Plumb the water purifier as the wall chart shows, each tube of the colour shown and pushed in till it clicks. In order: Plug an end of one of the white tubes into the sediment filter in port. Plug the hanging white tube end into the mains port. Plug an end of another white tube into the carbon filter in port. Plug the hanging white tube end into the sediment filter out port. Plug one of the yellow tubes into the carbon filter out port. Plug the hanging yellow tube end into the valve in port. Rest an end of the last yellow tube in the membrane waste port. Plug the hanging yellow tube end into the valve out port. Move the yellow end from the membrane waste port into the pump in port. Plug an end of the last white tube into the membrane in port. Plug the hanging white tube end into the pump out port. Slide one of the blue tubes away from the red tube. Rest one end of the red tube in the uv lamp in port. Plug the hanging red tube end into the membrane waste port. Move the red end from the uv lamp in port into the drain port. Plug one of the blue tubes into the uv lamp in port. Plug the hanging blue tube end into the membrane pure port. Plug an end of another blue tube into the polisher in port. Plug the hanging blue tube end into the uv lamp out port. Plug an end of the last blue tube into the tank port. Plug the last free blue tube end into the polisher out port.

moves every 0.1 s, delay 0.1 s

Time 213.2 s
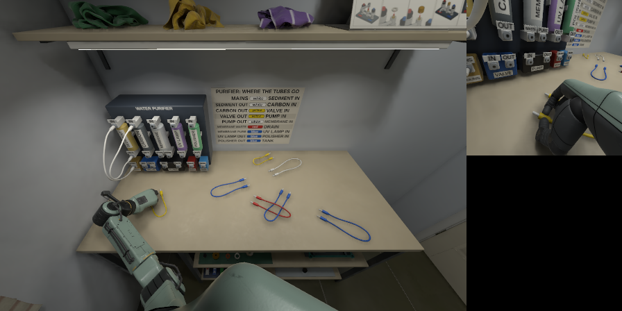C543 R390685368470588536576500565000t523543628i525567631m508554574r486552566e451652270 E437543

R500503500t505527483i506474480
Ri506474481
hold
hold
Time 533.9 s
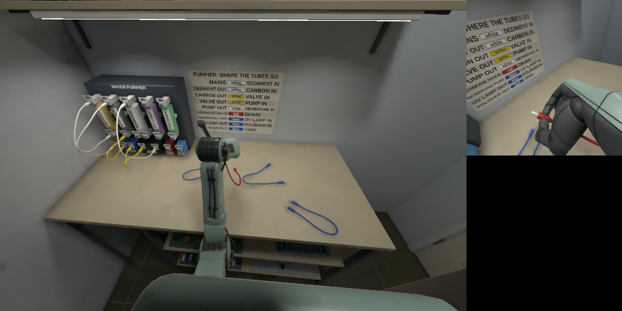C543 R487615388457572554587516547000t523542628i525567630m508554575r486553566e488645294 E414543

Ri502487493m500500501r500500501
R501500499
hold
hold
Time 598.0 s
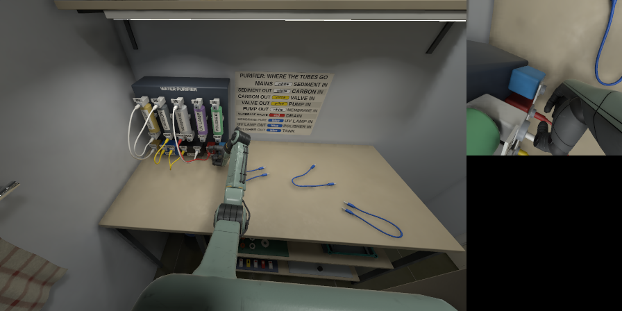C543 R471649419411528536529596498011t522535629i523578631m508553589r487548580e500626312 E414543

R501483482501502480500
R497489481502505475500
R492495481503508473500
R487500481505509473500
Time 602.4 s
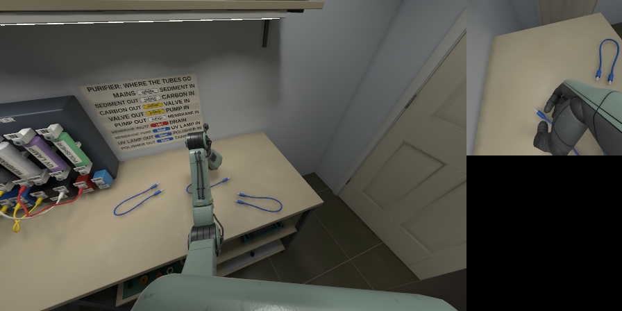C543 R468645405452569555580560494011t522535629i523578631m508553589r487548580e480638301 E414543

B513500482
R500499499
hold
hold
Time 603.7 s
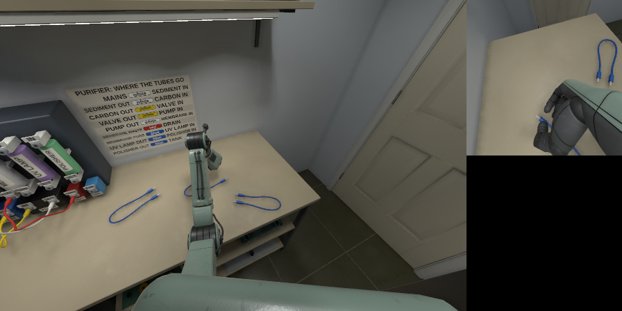C543 R469645405453569555580560493011t522535629i523578631m508553589r487548580e479638301 E414543

E580500
E599500
E599500
E578500
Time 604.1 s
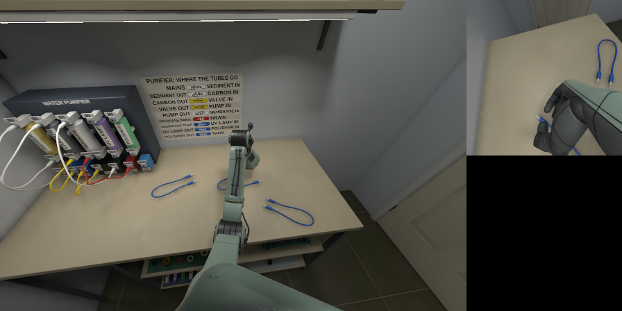C543 R528645406474569568573560467011t522535629i523578631m508553589r487548580e504638305 E434543

hold
hold
hold
hold
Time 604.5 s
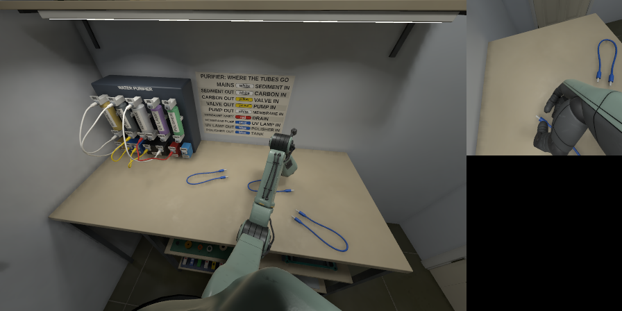C543 R564645397488569572564560453011t522535629i523578631m508553589r487548580e519638303 E446543

hold
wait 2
R499502501498502498500
R497505503495503495500
R494509505490506490500
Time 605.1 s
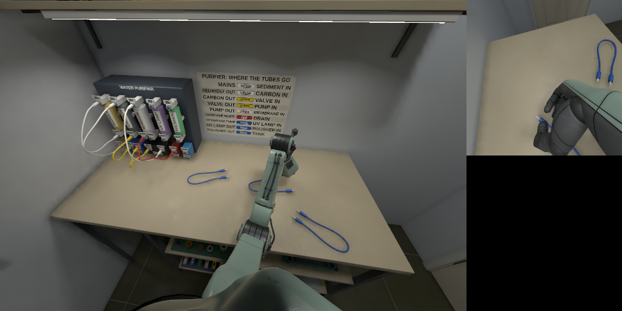C543 R564646397491570571565558450011t522535629i523578631m508553589r487548580e518637304 E446543

R491512506486509486500
R489515507484510483500
R489516506483510482500
R490515505484510482500
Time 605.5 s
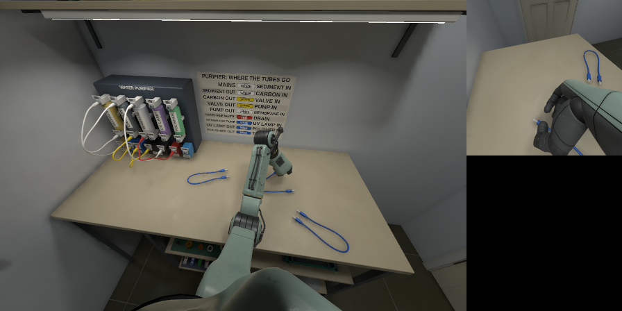C543 R562652398512582556567535435011t522535629i523578631m508553589r487548580e511634310 E446543

R490514503486509484500
R492511502490507488500
R495506501494504492500
R497502500497502496500
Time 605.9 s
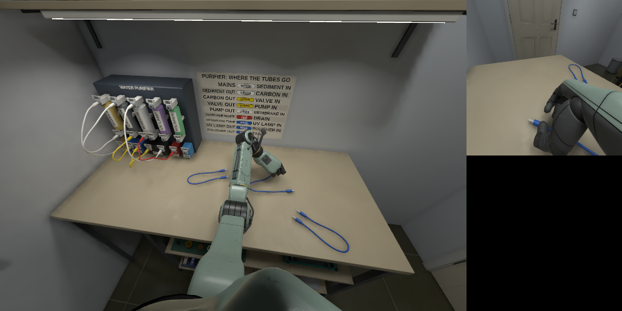C543 R559658399539585534562503421011t522535629i523578631m508553589r487548580e503626318 E446543

hold
hold
hold
hold
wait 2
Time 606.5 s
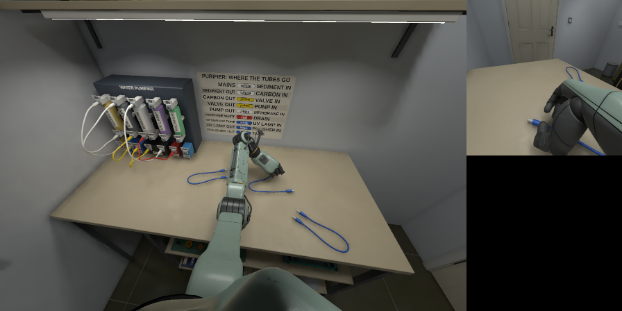C543 R559658399541585532561500421011t522535629i523578631m508553589r487548580e502626319 E446543

R503505500499500501500
R506510501498500502500
R508515503498501503500
R509518503498501503500
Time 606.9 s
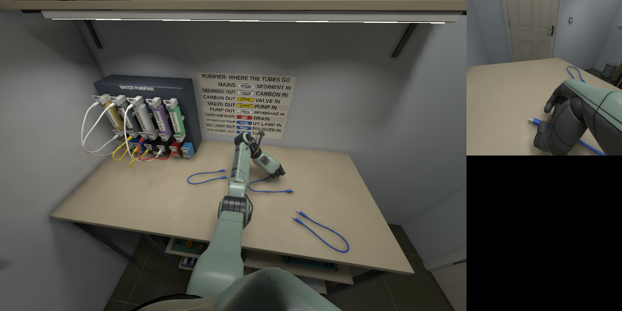C543 R560662399540587530561500420011t522535629i523578631m508553589r487548580e503625319 E446543

R507518502498501502500
R503514501
R500509500
R499505499
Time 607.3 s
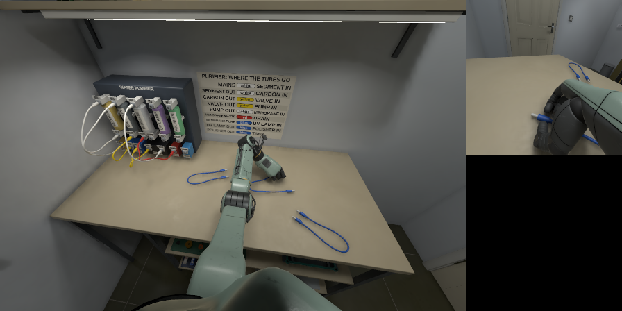C543 R563669400538588528559500420011t522535629i523578631m508553589r487548580e505621322 E446543

R500503500
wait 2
Rt499501500i500499500
Rt499504500i500495500
hold
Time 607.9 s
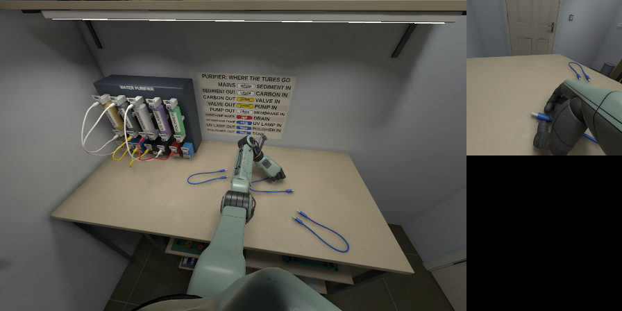C543 R563669400538588528559500420011t523535628i523577630m508553589r487548580e506621322 E446543

Ri501495501
Ri501495501
Rt500502501i501495500
Ri500495500
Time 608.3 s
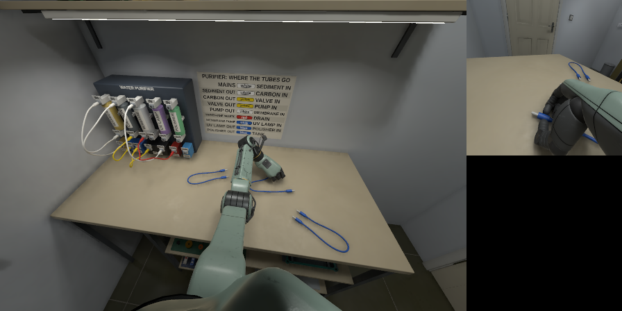C543 R563669400538588528559500420003t523539628i525570631m508553589r487548580e506621322 E446543

Rt500499501i500499500
Rt500503499i501496498m500500499r500500499
Rt501508496i502492495m500500496r500500496
Rt501512494i502488493
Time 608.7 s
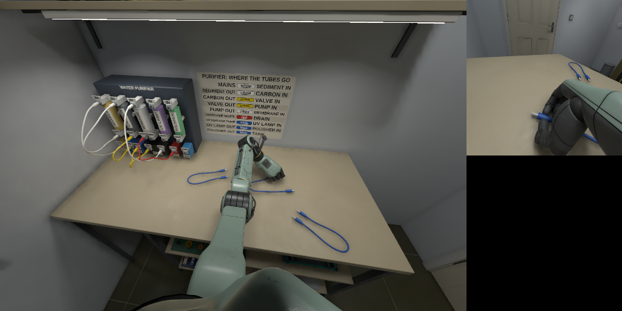C543 R563669400538588528560500420002t523540628i525568631m508553589r487548579e506621322 E446543

Rt501511495m500500496r500500496
R500501499t501512495i502488494m500500496r500500497
Rt501512496r500500497
Rm500500496r500501497
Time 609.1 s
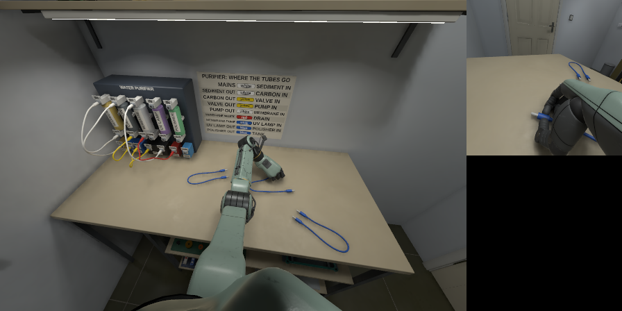C543 R563669400538588528559500420000t523541627i526567630m508553583r487549574e506621322 E446543

Rm501500496r500501497
hold
Rm500500497r500501497
hold
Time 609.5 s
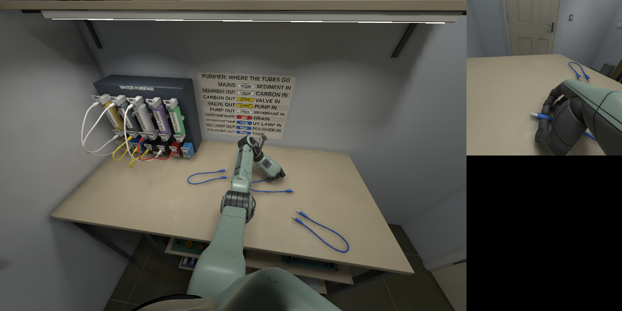C543 R563669400538588528559500420000t523541628i527567630m509553579r487550571e506621322 E446543

Rm500501498r500501498
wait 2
Rr500501499
R500501500t502516492i501485491r500501500
R500498500t503524486i502478485
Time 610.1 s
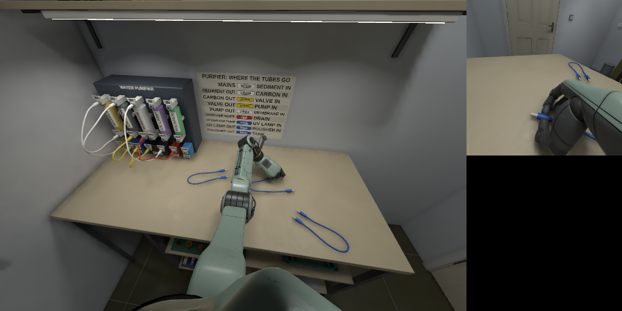C543 R563669400538588528559500420000t523541628i527567630m508554576r487551568e506621322 E446543

R499491500500499500500t504526484i505476483
R498478503501499501500t504526485i505477484r500500499
R497466508503499502500t503522489i504480488m500501498r500501498
R494455514505497502500t503518491i504483491m500501497r500501497
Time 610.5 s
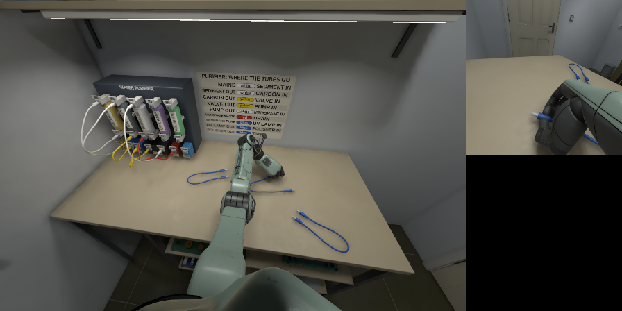C543 R562665401537588529560501420000t523542628i525567630m508554576r487552568e505621322 E446543

R491448518507496503500t502513493i502486493
R490445520508495504500i503487493m500500499r499500500
R489445519508494504500m500500501r500500501
R487445518509494504500
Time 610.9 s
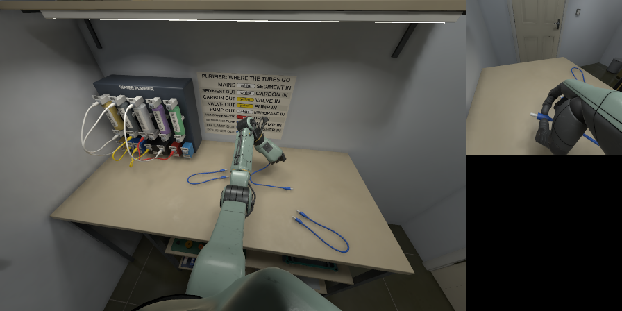C543 R559643409531586540564512424000t522541629i529566631m508555573r486552565e505615325 E446543

R485445518510494505500t503515492i497487492m500499502r500500501
R482448519510493505500t504518490i498484490
R477450520511492505500t505521488i498482488
R471455520512491506500t506523486i501479486r500499501
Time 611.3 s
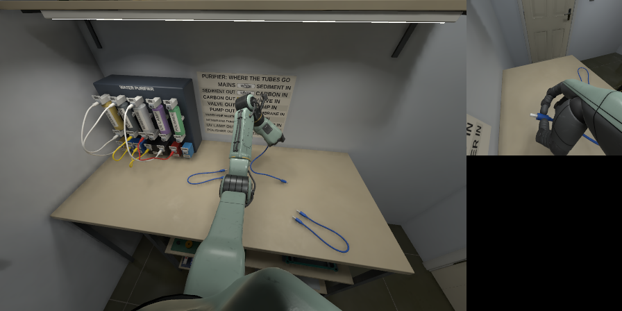C543 R551619418521581554570527434000t522541628i529566630m508554575r486552567e504607330 E446543

R465461520512490507500t505526484i504477484
R457472518511490509500t505528482i505475482
R451481516511490511500
R446491512510490512500
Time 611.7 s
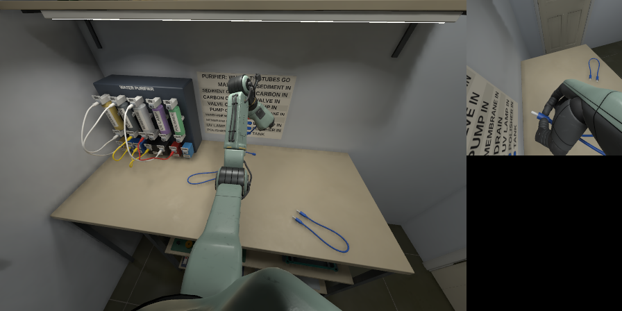C543 R535601427503572570574545450000t523542628i525566631m508554576r486551568e501601333 E446543

R444499508508489513500
R443505504507489513500
R443507501506490514500
R442509497504491514500
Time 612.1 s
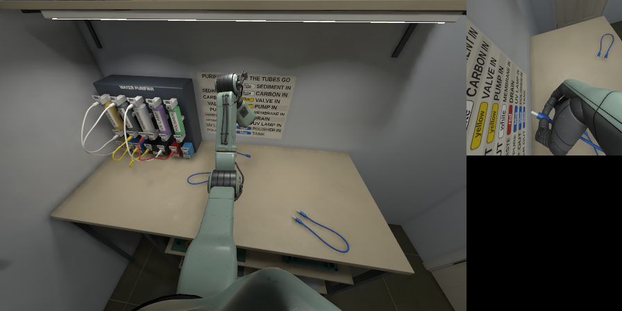C543 R510599432480560577570564469000t523542628i525567631m508554576r486551568e495605331 E446543

R442509494503491514500
R442509491502491514500
R443508488501491513500
R444505486501491513500
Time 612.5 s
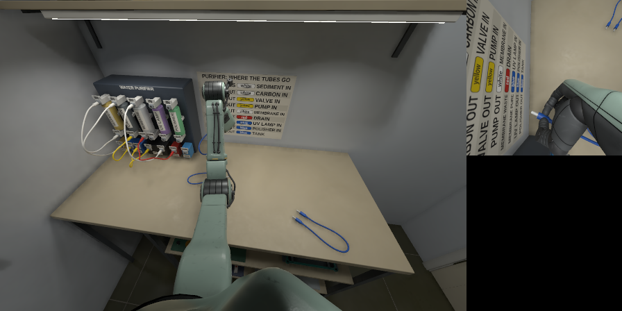C543 R483602430458549576559579482000t523542628i525567631m508554576r486551568e488612328 E446543

R443503485500490514500
R443500484500490513500
R444498483499491513500
R444494484498491513500
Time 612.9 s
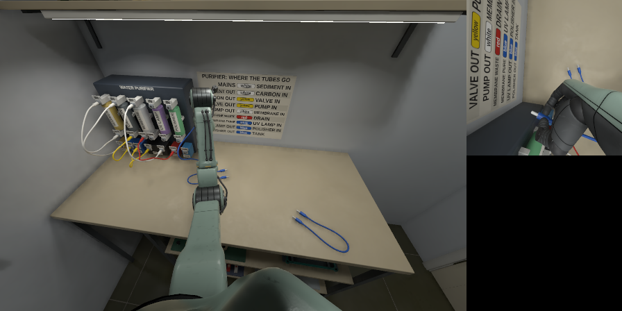C543 R456602423439538570544589490000t523542628i525567631m508554576r486551568e481617325 E446543

R445490485498491513500
R445486487497490512500
R445482489497490512500
R446478491497491512500
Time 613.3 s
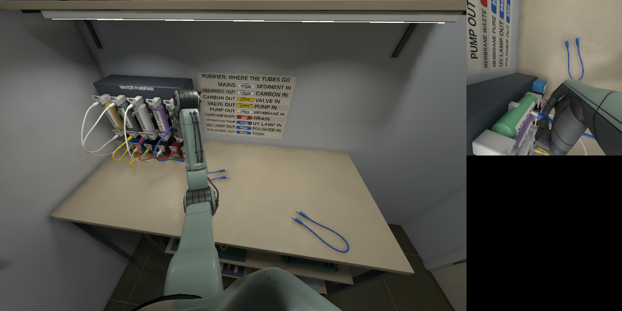C543 R431597416425527560528596492000t523542628i525567631m508554576r486551568e474616324 E446543

R449478493496491511500
R456478497496492510500
R465482502497493508500
R480489506498496505500
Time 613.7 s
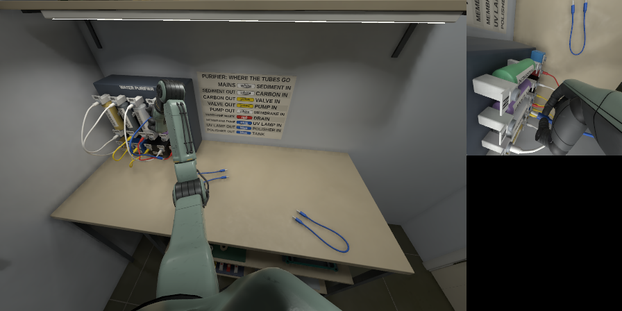C543 R408587413414517548513599490000t523542628i525567631m508554576r486551568e467609327 E446543

R492496506499498502500
R499499504
Rt504524485i504478485m500501499r500501499
Rt504520488i504482488m500501498r500501498
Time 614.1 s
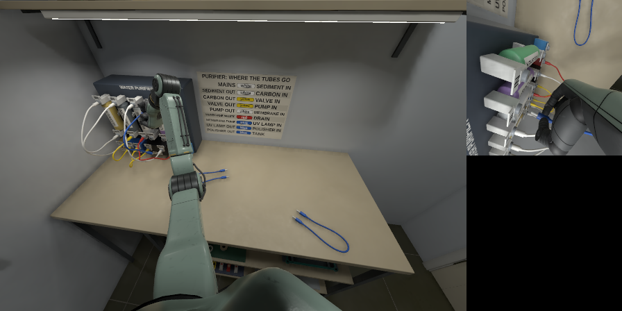C543 R402584414411513544509599489000t523542628i525567631m508554576r486551568e465604328 E446543

R500500500t503516491i502485492m500501497r500501498
Rt503513493i502488494m500500499
Rm500500501
Ri501488493r500500501
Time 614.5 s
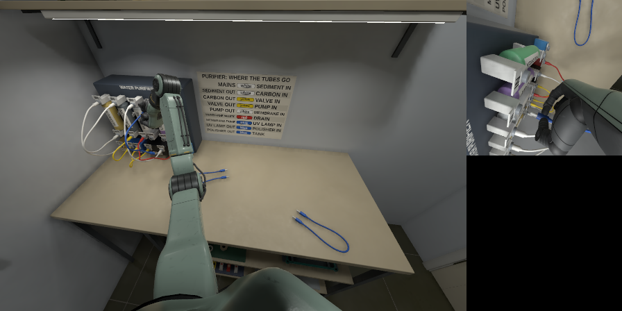C543 R402584415411513544509599489000t523542628i527567631m508555573r486552566e466604328 E446543

hold
hold
hold
hold
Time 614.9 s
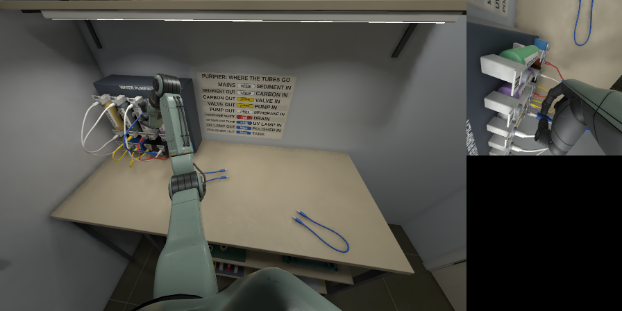C543 R402584415411513544509599489000t524541629i529566631m508555574r486553567e466604328 E446543

Ri498487492m500499501r500499501
hold
hold
hold
